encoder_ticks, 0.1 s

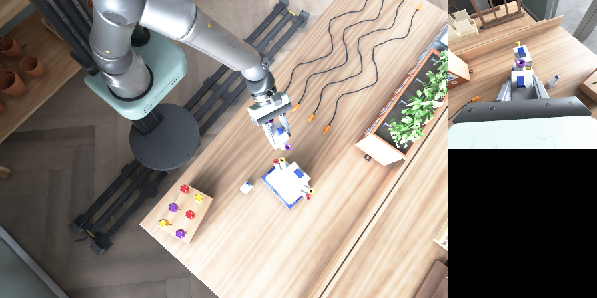R joints 1 24 32 120 -95 46 124, 583 130 234, 71 -28 -64, -37 -93 -1, 40. Torso joints 540. Base. Camera 632 -172 1038, -18 20 -96, 77 64 -1
2054,2322,2412,3409,972,2570,3459,40,540,0,0,2048

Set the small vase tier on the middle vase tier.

2112,2313,2412,3352,980,2487,3337,0,540,0,0,2048
